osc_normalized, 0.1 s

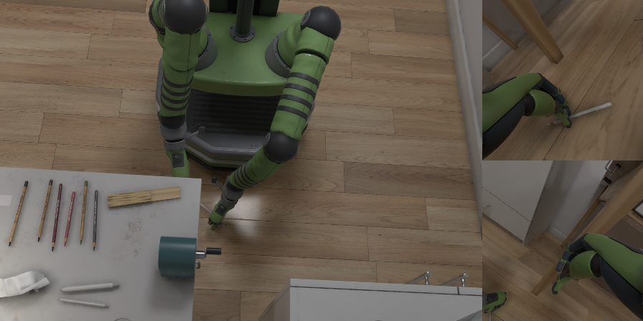R 519 -162 451, 15 4 -99, 98 14 16, 26, tips 15 20 147, 23 61 143, 6 61 143. L 484 -38 14, -8 4 -100, -87 48 9, 4, tips 15 -31 146, 23 -48 143, 6 -51 143. Camera 1112 -75 2015, -40 5 -91, -3 100 7

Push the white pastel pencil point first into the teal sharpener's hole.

[0.009, -0.013, -0.135, 0.000, 0.000, 0.000, 0.56, 0.000, 0.000, 0.000, 0.000, 0.000, 0.000, 0.000, 0.000, 0.000, 0.043, 0.038, 0.006, 0.001, -0.007, 0.141, 1.00, 0.000, 0.000, 0.000, 0.000, 0.000, 0.000, 0.000, 0.000, 0.000]
